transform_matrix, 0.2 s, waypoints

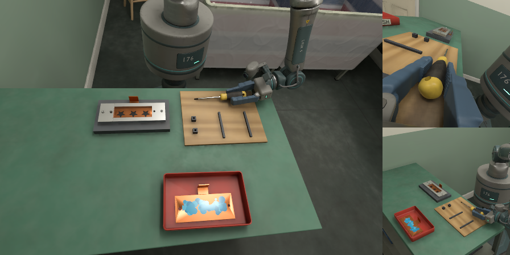R 462 9 29, -28 -93 -26, -96 29 0, 31. Base. Camera 818 -427 604, -41 33 -85, 47 88 11
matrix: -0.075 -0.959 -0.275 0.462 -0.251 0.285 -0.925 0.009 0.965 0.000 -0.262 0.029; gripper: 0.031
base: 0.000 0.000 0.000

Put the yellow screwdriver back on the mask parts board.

matrix: -0.074 -0.958 -0.275 0.462 -0.249 0.285 -0.925 0.009 0.966 0.000 -0.260 0.029; gripper: 0.052
